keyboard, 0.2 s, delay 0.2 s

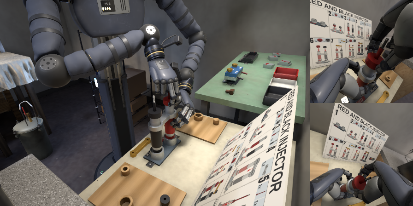R 32 280 545, 1 100 1, 39 0 -92, 35, tips 15 22 124, 24 73 125, 6 72 125, -10 43 56, -22 42 51. L 36 370 546, -67 57 -47, -57 0 82, 30, tips 15 -24 124, 24 -68 125, 6 -69 125, -10 -43 56, -22 -41 51. Base. Camera 475, -3 47 88, 100 6 0

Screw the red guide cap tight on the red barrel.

R> r1 x15 thumb 0 -1 0 L> x15
